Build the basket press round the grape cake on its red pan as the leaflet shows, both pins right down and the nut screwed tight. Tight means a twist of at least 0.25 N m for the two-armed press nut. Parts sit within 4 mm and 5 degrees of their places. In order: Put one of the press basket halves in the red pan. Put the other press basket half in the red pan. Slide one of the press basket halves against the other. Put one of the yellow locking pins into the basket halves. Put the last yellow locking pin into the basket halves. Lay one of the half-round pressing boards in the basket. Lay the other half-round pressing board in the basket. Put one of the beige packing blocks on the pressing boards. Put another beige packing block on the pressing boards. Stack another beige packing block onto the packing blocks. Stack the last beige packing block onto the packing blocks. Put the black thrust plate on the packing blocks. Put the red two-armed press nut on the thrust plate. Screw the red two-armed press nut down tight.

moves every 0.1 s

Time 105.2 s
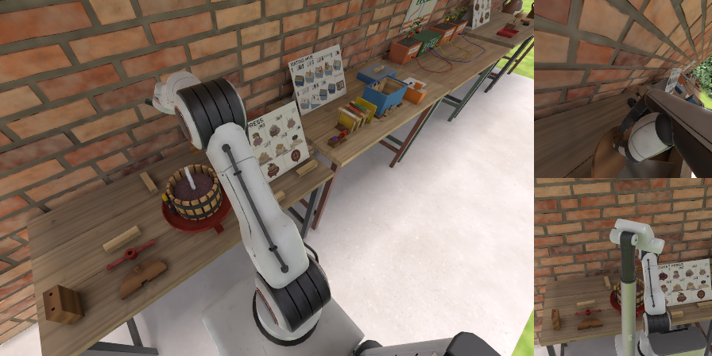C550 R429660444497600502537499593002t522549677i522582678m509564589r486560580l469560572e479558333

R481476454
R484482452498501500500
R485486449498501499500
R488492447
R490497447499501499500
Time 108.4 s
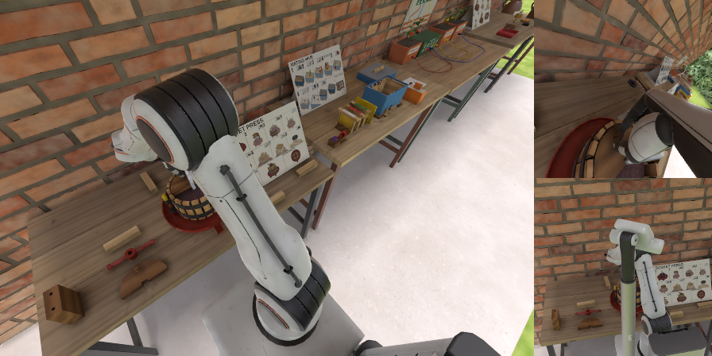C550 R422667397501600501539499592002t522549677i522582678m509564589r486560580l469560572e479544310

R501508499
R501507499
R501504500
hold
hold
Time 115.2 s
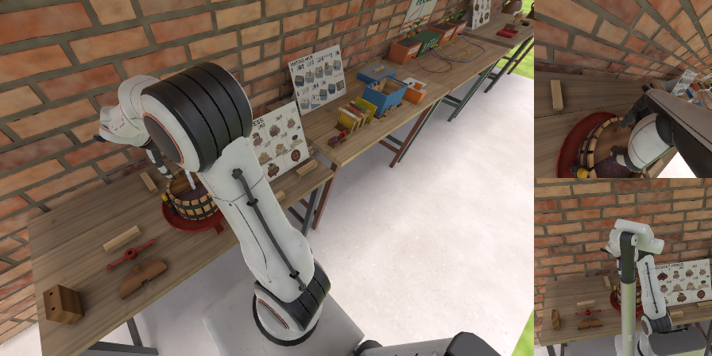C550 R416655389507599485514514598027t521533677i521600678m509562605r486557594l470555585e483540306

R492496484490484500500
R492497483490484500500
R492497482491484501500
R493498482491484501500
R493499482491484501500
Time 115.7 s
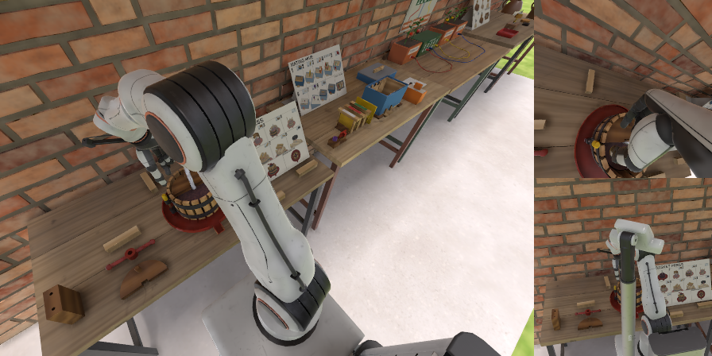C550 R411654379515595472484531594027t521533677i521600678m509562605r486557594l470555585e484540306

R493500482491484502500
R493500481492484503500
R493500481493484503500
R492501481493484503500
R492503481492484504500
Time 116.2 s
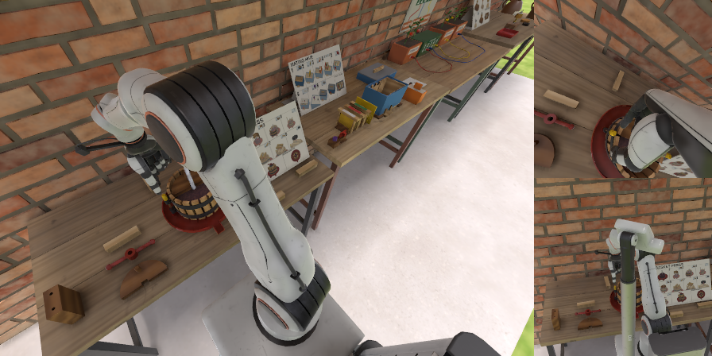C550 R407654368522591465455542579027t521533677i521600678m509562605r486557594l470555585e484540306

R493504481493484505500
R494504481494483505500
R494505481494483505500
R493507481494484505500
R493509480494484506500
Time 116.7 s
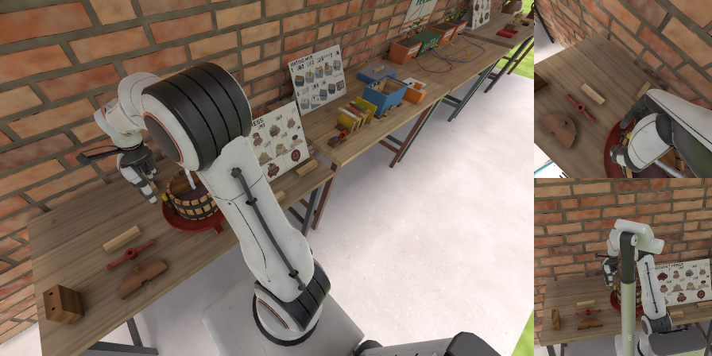C550 R402657358528589463430545555027t521533677i522600678m509562605r486557594l470555585e483541307

R494510480494484506500
R494511480495484506500
R494511480495484507500
R494512480496485508500
R493513480496485508500
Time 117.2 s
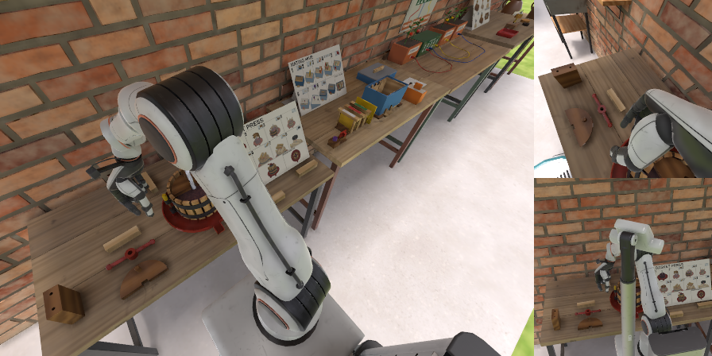C550 R398663347529589465412539527027t521533677i522600678m509562605r486557594l470555585e480543309

R493514479496485508500
R493516479497484509500
R493517478497484509500
R493517479498485509500
R493519478498485510500
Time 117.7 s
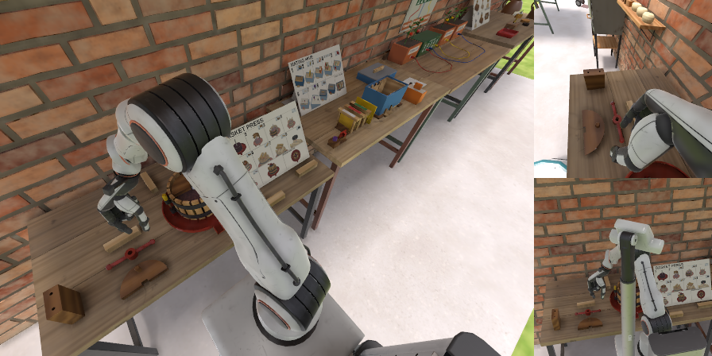C550 R393672337526592470403526497027t521533677i522600678m509562605r486557594l470555585e475546311

R493520477498485510500
R492520477499486510500
R493521477499486511500
R494520479499487511500
R495518481499488510500
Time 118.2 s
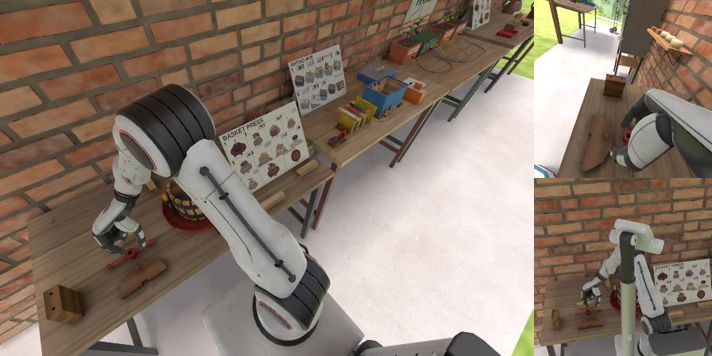C550 R387684325516595475405508469027t521533677i522600678m509562605r486557594l470555585e469551313

R496515484500491508500
R497511488500494506500
R499506493
R501502497499499501500
hold
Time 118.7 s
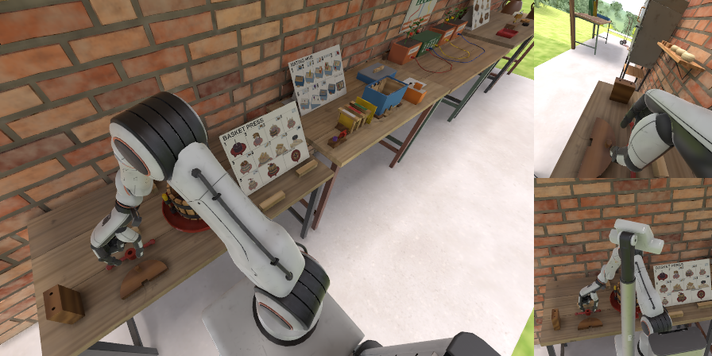C550 R385689320510597476409500459027t521533677i522600678m509562605r486557594l470555585e466553314

hold
hold
hold
R503505499
R504512497t500502500i500498500
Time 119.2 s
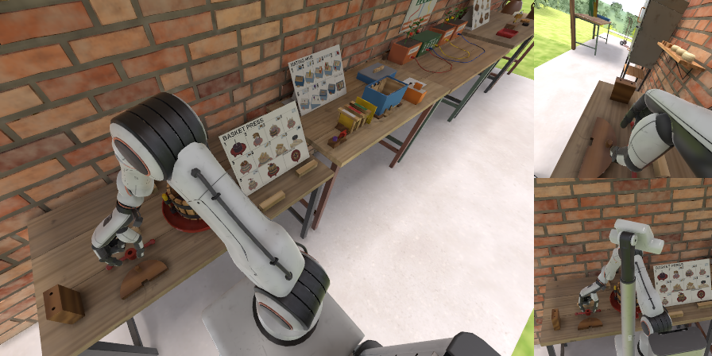C550 R385690320510597476409499459027t521533677i521600678m509562605r486557594l470555585e465554314

R504518496500501501500
R504519496t500503500i500496500
R504517497t500503499i500496499
R503514497t501508498i501492498m500500497r500500497l500501497
R502512497t500504500i500496500m499500501r499500500l500501500
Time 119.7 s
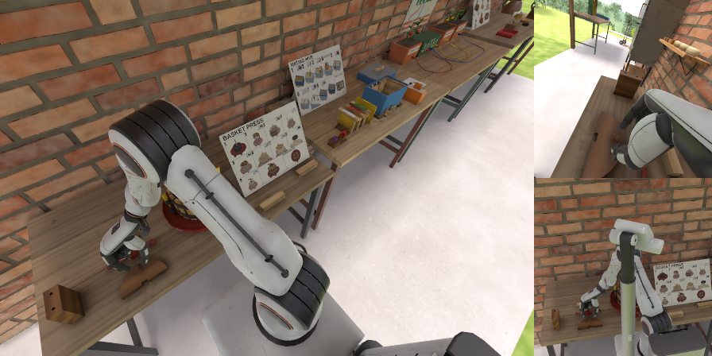C550 R387700318510597476408499460019t522538676i522595677m509562604r486557593l470555584e462558316

R502511497t500501500i500497500m499500500r500500499
R503510497t499497501i499502501m500500502r500500502l500499502
R502508498t500502500i500496500m500500501
R502504499
Rt500504500i500495500
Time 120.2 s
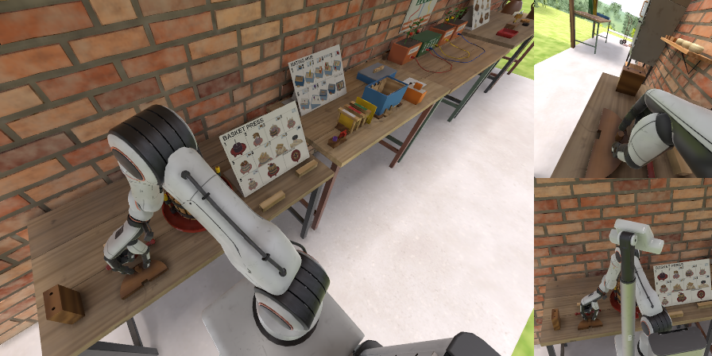C550 R387705317509597476408499460013t522541676i522590678m509562605r486557594l469555585e459561317

Rt500503500i500495500
R501499500t500503500i500495500
Rt500503500i500495500
Rt499503500i500495500
Rt500503501i499500500
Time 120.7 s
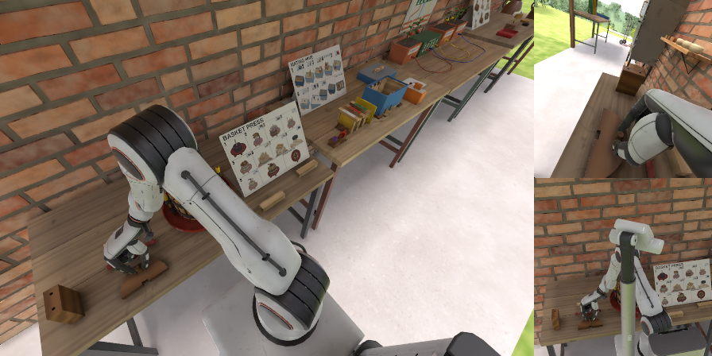C550 R387705317509597476408499460007t522545676i522585678m509562606r486557594l469555585e459561317

Rt500503501i500501500
Rt500504500
Rt500506500
Rt500502499i500498499
R501498500t500507498i501492498m500500498r500500498l501501498
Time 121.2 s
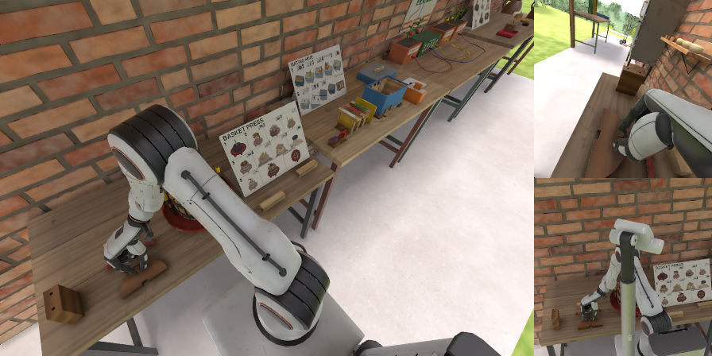C550 R387705317509597476408499460003t521549677i522585678m509562606r486557594l469555585e459561317

R501493500t501512496i502486496m500499495r500500496l501501496
R501487500t501517495i502484495r500500496
R502481500m500500495r500500496l501501496
R502479499t502517495m500500495r500500496l501501496
R501482499r500500496
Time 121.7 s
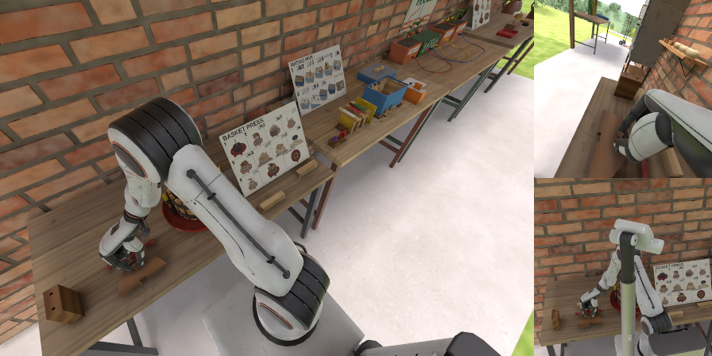C550 R387697317509597476408499460000t521550677i522582678m509562598r486557588l470557579e463556315

R501487500m500500496r500501496l500501497
R501493500500500499500m500500496r500501496l500501497
hold
Rm500500496r499501496l500501497
Rm500500496l500501497
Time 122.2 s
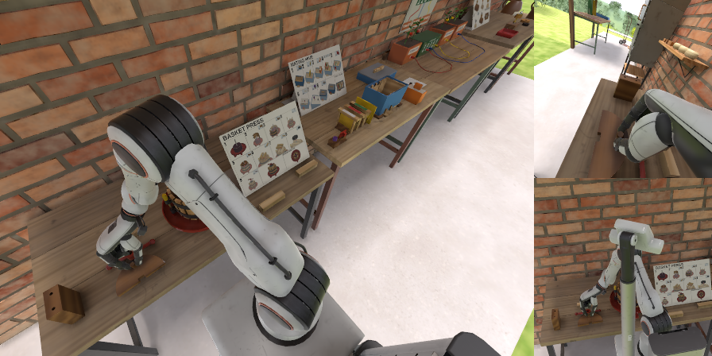C550 R387695317510597476408500460001t521550677i522582678m509562593r486558582l469559574e464555314

R502497500
R502492502500503500500m500501497r500502498
R502485505500507499500
R502475509500512498500
R503468512500515497500
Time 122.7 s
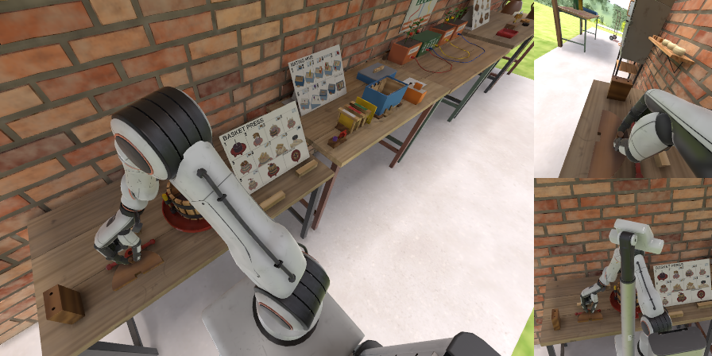C550 R387689319509596475405501470001t521550677i522582678m509563590r486560580l469559572e468550312

R505463513500518497500
R508463514500519497500
R509463514501520497500
R509463514501520497500
R510464513501520497500
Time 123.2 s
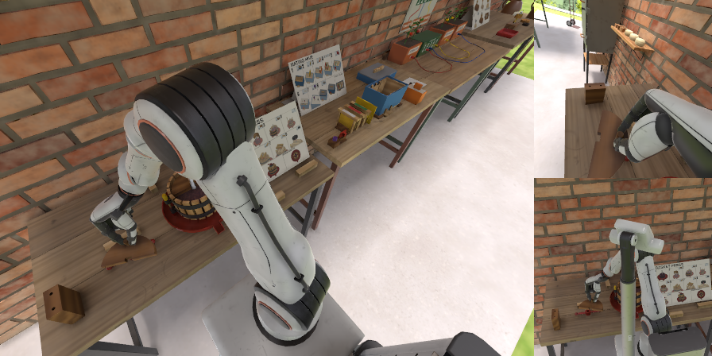C550 R391668327503596472401506510001t521550677i522582678m509563590r486560580l469559572e484539302

R512466513501520498500
R513468513501520498500
R514469514501520498500
R514471514501520499500
R515473513501520499500
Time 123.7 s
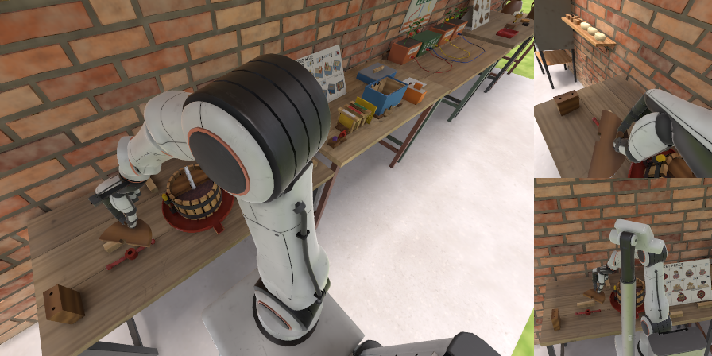C550 R397651335494596473413508548001t521550677i522582678m509563590r486560580l469559572e501532291

R517475513500520499500
R518477513500520499500t503517494m500501499r499501499
R519480513500520499500
R519482514500520500500
R520485513500520500500
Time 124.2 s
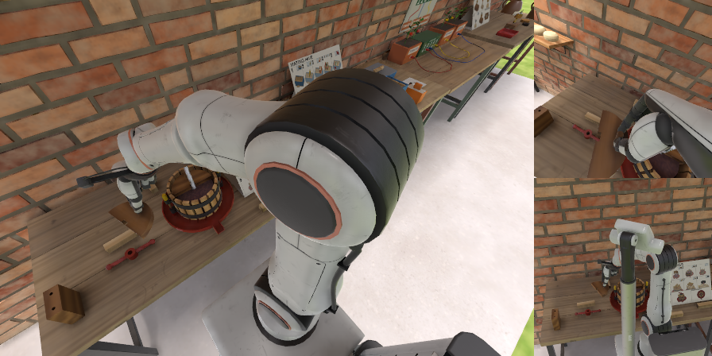C550 R406640342482596476437508578002t521551676i522583678m509564589r485561579l469559572e514530281

R520487513500520499500
R520489512500520499500
R519490512500520499500
R519493510500520498500
R519496509500521498500
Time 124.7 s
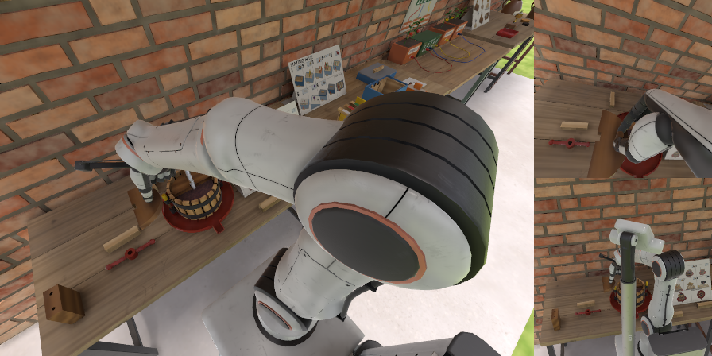C550 R415635348475595482468509594002t521551676i522583678m509564589r485561579l469559572e523531274

R518498507500521498500
R517498506500520498500
R516500506500520497500
R516502505500521497500
R516505503500521497500
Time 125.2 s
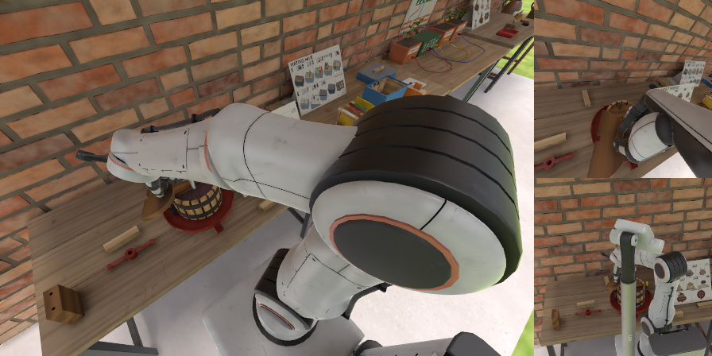C550 R425635352471596493511510599002t521551676i522583678m509564589r485561579l469559572e526531274

R516506502501520498500
R516507502501521498500
R517509501501521497500
R517511501501521497500
R517512501501521498500
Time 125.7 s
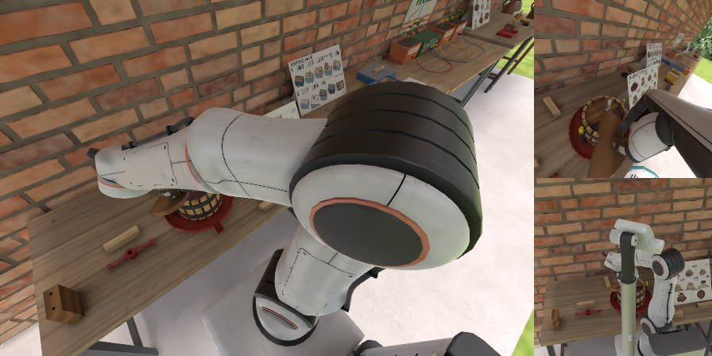C550 R434640353473596506549508587002t521551676i522583678m509564589r485561579l469559572e522530277

R517513502501520499500
R516514505501520499500
R514516510502521499500
R511516515503520499500t503516495
R507517520503520499500
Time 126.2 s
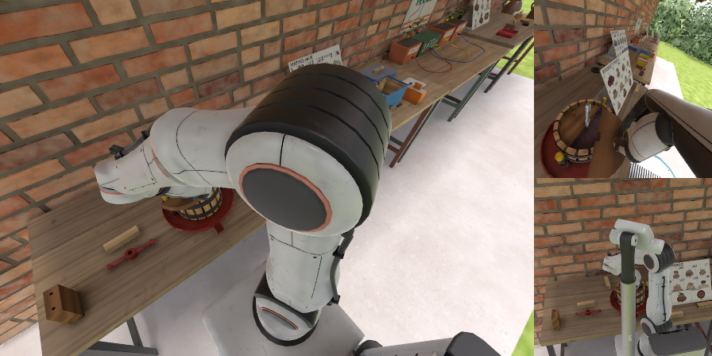C550 R441647358478596518576505565002t521551676i522583678m509564589r485561579l469559572e511530282

R505517522503520499500
R502517522503518500500
R500515520503515501500
R500510515503511501500
R500507510502507500500
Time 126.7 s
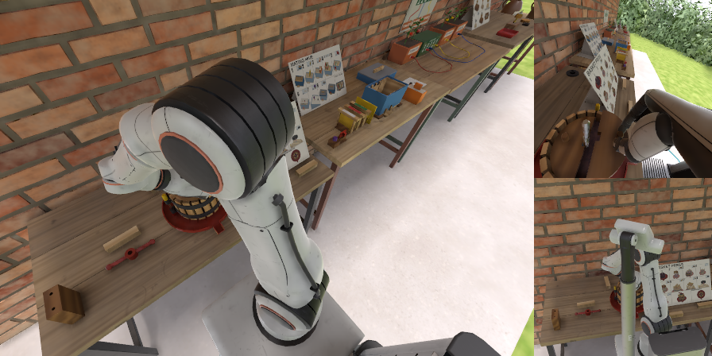C550 R442656370485595529593503537002t522551676i522583678m509564589r485561579l469559572e494533292

R501503505501503500500
R501500501501501500500
hold
hold
hold
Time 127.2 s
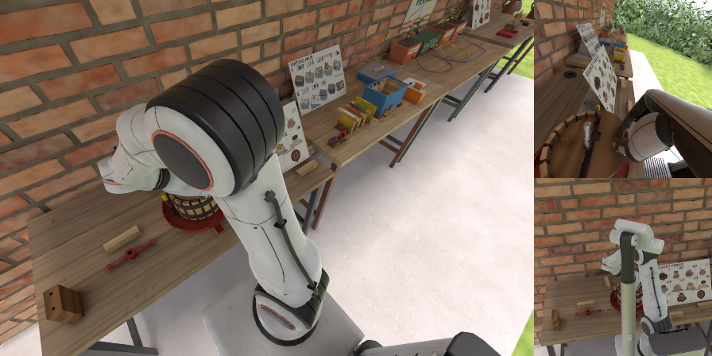C550 R442657371486594530593502536002t522551676i522583678m509564589r485561579l469559572e492534294

R496499504500500499500
R492500508500500498500
R492503507
R496506504501500499500
R499508502
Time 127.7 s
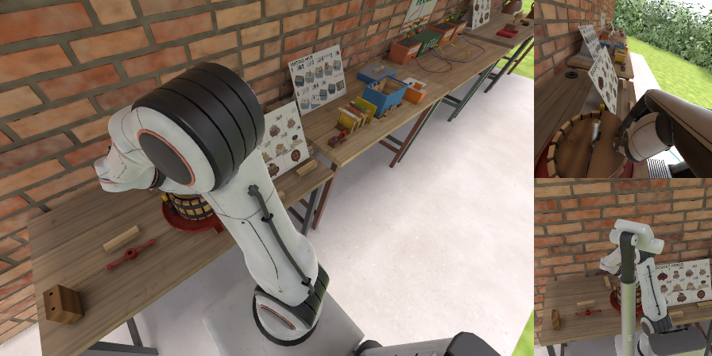C550 R439659374489595530593499536002t522551676i522583678m509564589r485561579l469559572e487536297

R500508500
R501508499
R502509498
R502510499
R502509499
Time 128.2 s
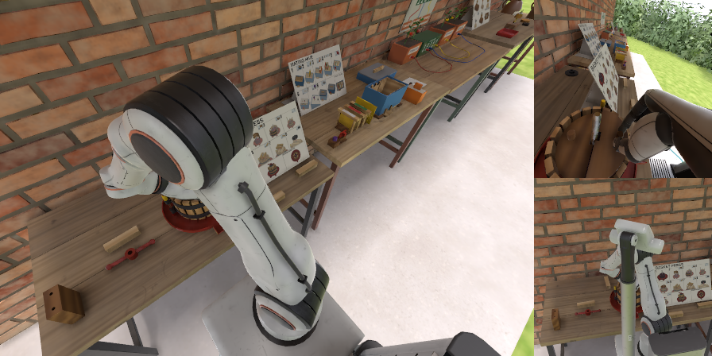C550 R439665374489594531593499536002t522551676i522583678m509564589r485561579l469559572e484538298

R501509500
R501509500
R501509500
R501507500
R501504500
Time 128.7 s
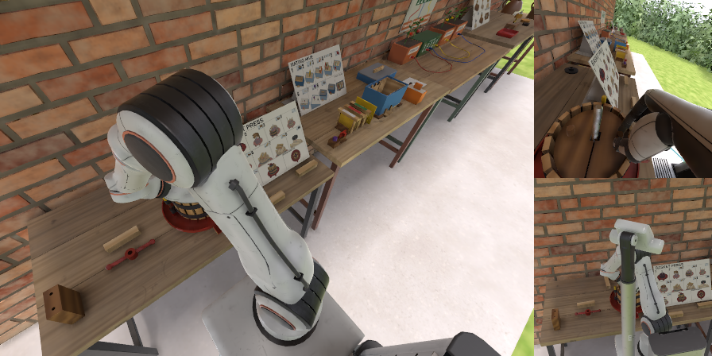C550 R439670374489594531593499536002t522551676i522583678m509564589r485561579l469559572e481539300

hold
hold
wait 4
Rt501508498i501492498
Rt501500500i500499500
Rt500499500i500501500
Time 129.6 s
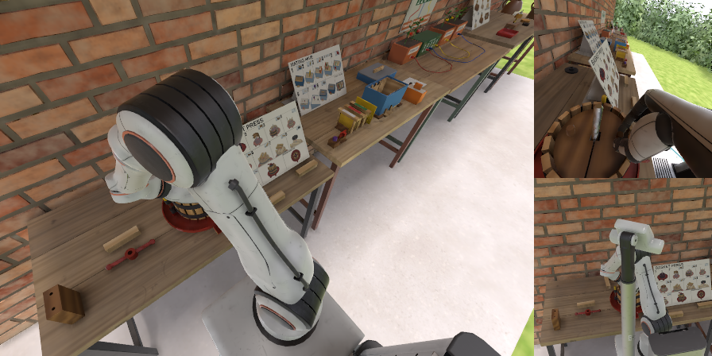C550 R439670374489594531593500536004t522549677i522583678m509564589r485561579l469559572e481539300

Rt500499500i500502500
Rt500499500i500502500
Rt500498500i499503500
Rt500494500i499505500m500498506r500500504l501498504
Rt500495500m500499506r500498505l500498504
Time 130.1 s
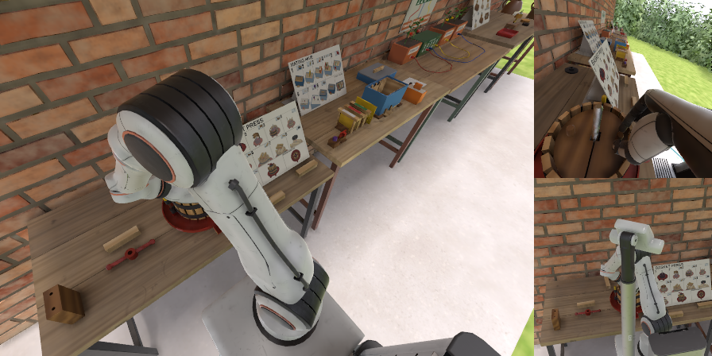C550 R439670374489594531593500536010t521545677i522588678m509563592r485560582l469558574e481539300

Rm500498511r500497510l501497508
Rm499500507l501498506
R501496499t500499500i500501500m499501506r500500505l501500505
R501489498m500500503r500500503l501500502
R502482498m500500503r500500503l501500503
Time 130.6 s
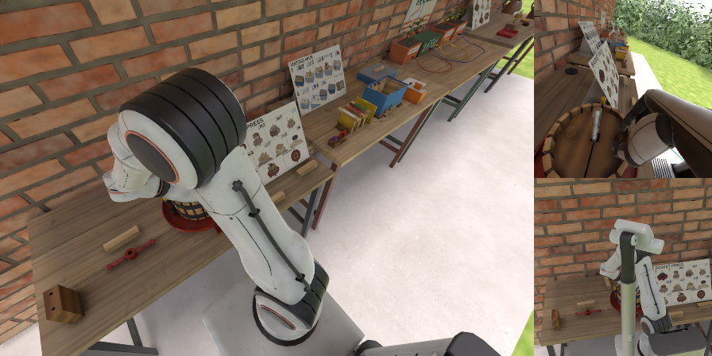C550 R439667373489594531593500536013t521542677i522592679m509562601r486558591l470556582e482539299

R502477498m500500503l500500502
R502478497m500500503r500500502l500500502
R502483498m500500503
R501490499
R501496500
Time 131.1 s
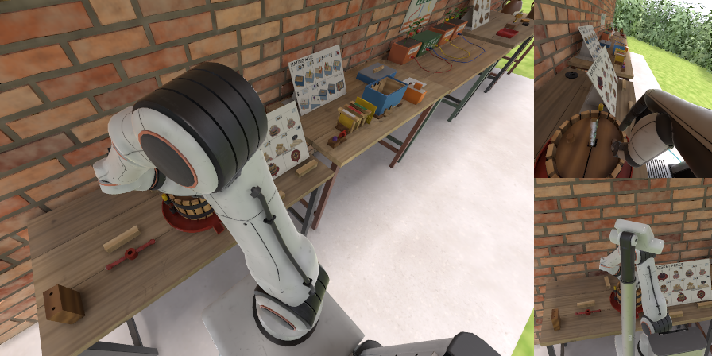C550 R439658372489595531593500536013t521542677i522592679m509562605r486558593l469556584e488536296

hold
hold
hold
R498492503501499500500t500498500i500501500
R495484506502499500500t500492500i499507500
R492475511504498501500t500487500i499512500
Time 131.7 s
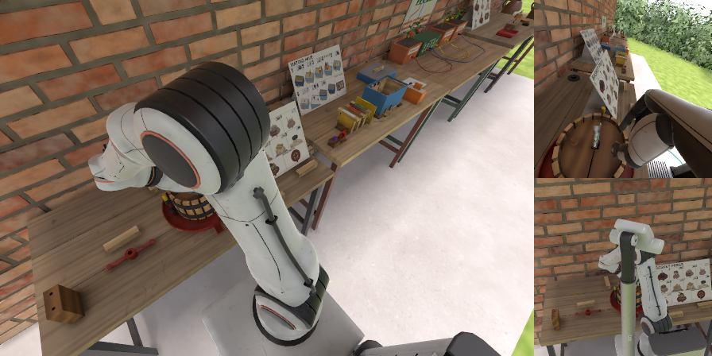C550 R438655374488594532593499537017t521540677i522593679m509562605r486558593l469556584e488535295

R489470516505497502500t500488500i499512500
R483467521506497502500
R477469525507496501500
R469482526507495501500
R462495525506495501500
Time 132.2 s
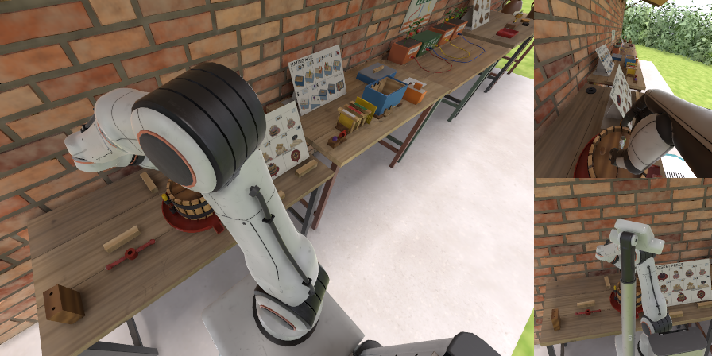C550 R424640387483590541590497544034t521528677i521605679m509562606r486558593l469556584e487536296

R458508520505495501500
R457516516504495502500
R458523514502495502500
R460526513501495502500
R462528512501495502500
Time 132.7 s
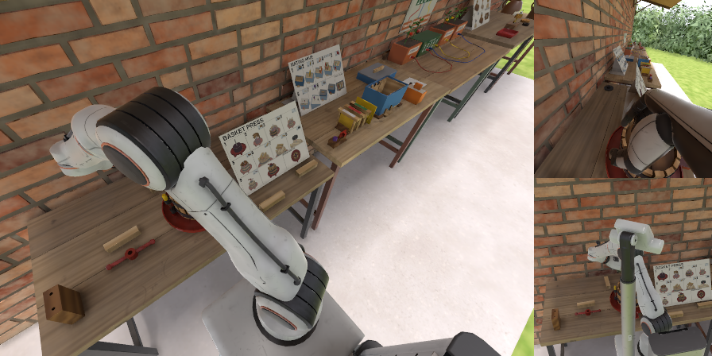C550 R401650396479588543586496551034t521528677i521605679m509562606r486558593l469556584e470547304

R464530511501494502500
R466533510500494502500
R468535510500495501500
R469537510500495501500
R471540510499494502500
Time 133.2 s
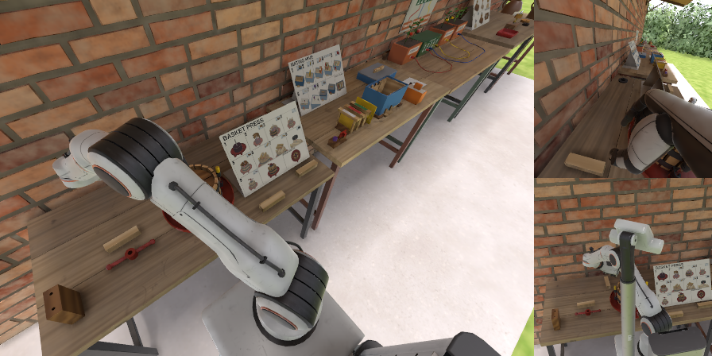C550 R383667402475588541582496557034t521528677i521605679m509562606r486558593l469556584e454563311

R476541509499494502500
R481543508499494502500
R485541507498495502500
R490535506498496501500
R495526504
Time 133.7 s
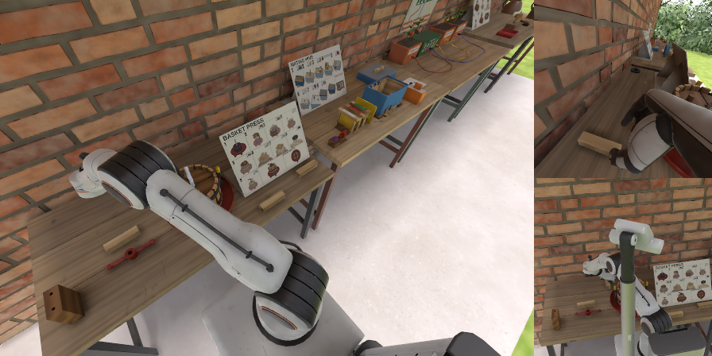C550 R372690406471589536576499565034t521528677i521605679m509562606r486558593l469556584e446578317

R498517502500498501500
R499507500
R501502499
hold
hold
hold
